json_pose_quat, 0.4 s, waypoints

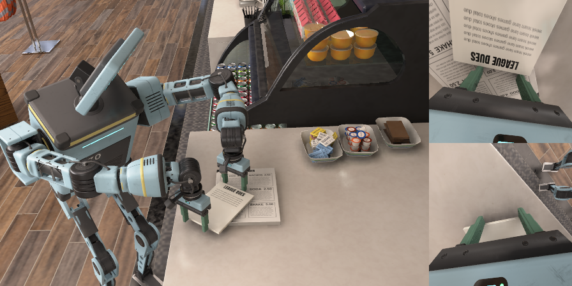R 597 57 37, 1 -3 -100, -98 -18 0, 73. L 553 282 38, -1 1 -100, -98 -18 1, 72. Camera 1450 -526 1049, -64 52 -56, 67 74 -8
{"right": {"position": [0.597, 0.057, 0.037], "rotation": [0.008, 0.768, -0.640, 0.011], "gripper": 0.073}, "left": {"position": [0.553, 0.282, 0.038], "rotation": [0.000, 0.769, -0.639, -0.006], "gripper": 0.072}}

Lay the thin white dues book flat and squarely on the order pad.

{"right": {"position": [0.592, 0.069, 0.028], "rotation": [-0.003, 0.757, -0.653, 0.000]}, "left": {"position": [0.562, 0.282, 0.029], "rotation": [0.006, 0.756, -0.654, 0.002]}}
